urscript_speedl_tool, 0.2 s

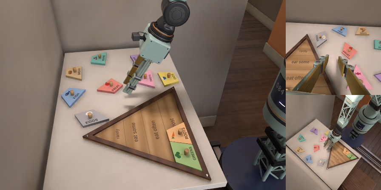R -51 605 778, -46 89 -1, -3 0 100, 44. Camera 698, 0 65 76, 100 0 0

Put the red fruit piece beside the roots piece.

speedl(in_tool([0.127, 0.163, 0.072, 0.20, 0.02, -0.35]), a=5)
rq_move(192)
